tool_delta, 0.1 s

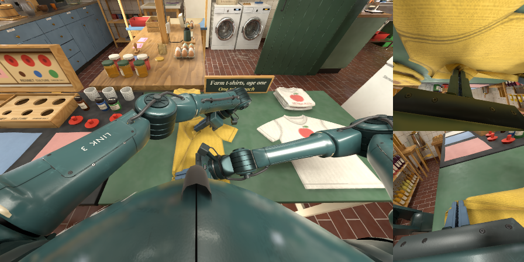R -56 430 164, -87 50 -1, 0 1 100, 3. L 4 425 375, -71 71 -2, -12 -15 -98, 4. Base. Head 0 50. Camera 458, 0 77 64, 100 0 0

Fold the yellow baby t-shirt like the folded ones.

R500500500500500500513 L501500501500500500512 B500500500
